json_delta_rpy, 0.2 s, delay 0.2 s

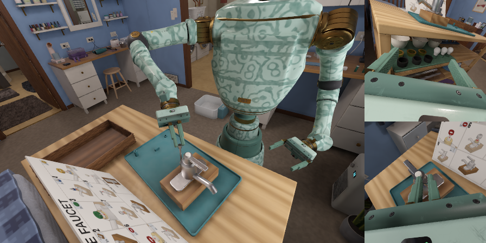R 549 -130 184, 64 57 -52, 67 -74 1, 12. L 270 210 -26, 74 -67 -7, -67 -74 6, 110. Base. Camera 867 89 567, -67 -42 -61, -47 88 -8

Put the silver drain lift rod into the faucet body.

{"right": {"position": {"x": 0.0, "y": -0.7, "z": -4.6}, "grip": 0.08}}
